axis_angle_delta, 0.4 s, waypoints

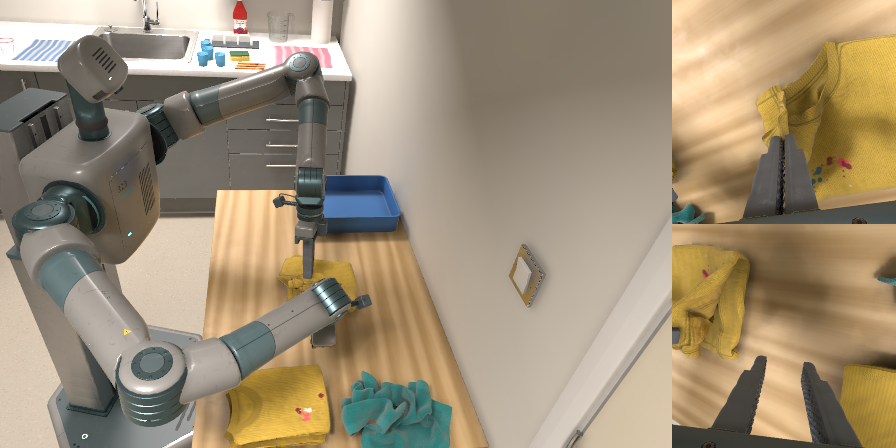R 609 -139 882, -14 45 -88, 25 -85 -47, 39. L 554 47 885, 7 -20 -98, 3 98 -19, 3. Base. Camera 704 -914 1798, -7 79 -61, 98 16 8

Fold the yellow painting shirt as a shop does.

right position: 0.0 0.0 0.0
left position: 1.4 4.3 2.4; rotation: -0.23 -0.29 -0.93 12.8; gripper: 0.0
